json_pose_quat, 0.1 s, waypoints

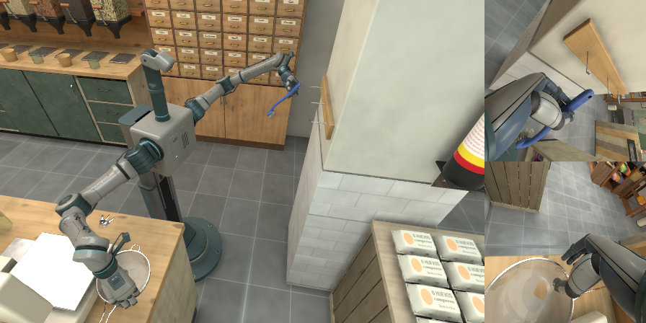R 330 -601 1018, -25 15 -96, 90 -34 -29, 40, tips 15 20 122, 21 75 123, 4 75 123, -13 75 119, -28 77 107. L 522 421 1263, 20 -98 -9, -77 -21 60, 12, tips 15 -33 123, 21 -59 122, 3 -60 123, -13 -57 120, -28 -56 107. Camera 784 -766 1897, -29 67 -68, 91 42 2
{"right": {"position": [0.330, -0.601, 1.018], "rotation": [0.133, -0.815, -0.561, 0.061], "gripper": 0.040, "thumb": [0.015, 0.020, 0.122], "index": [0.021, 0.075, 0.123], "middle": [0.004, 0.075, 0.123], "ring": [-0.013, 0.075, 0.119], "little": [-0.028, 0.077, 0.107]}, "left": {"position": [0.522, 0.421, 1.263], "rotation": [0.570, 0.690, -0.263, 0.360], "gripper": 0.012, "thumb": [0.015, -0.033, 0.123], "index": [0.021, -0.059, 0.122], "middle": [0.003, -0.060, 0.123], "ring": [-0.013, -0.057, 0.120], "little": [-0.028, -0.056, 0.107]}}

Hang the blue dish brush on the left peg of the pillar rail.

{"right": {"position": [0.329, -0.608, 1.018], "rotation": [0.135, -0.829, -0.539, 0.058], "gripper": 0.041}, "left": {"position": [0.522, 0.421, 1.262], "rotation": [0.569, 0.693, -0.265, 0.355], "gripper": 0.000, "thumb": [0.015, -0.044, 0.119], "index": [0.021, -0.055, 0.120], "middle": [0.004, -0.059, 0.122], "ring": [-0.012, -0.054, 0.118], "little": [-0.028, -0.056, 0.108]}}
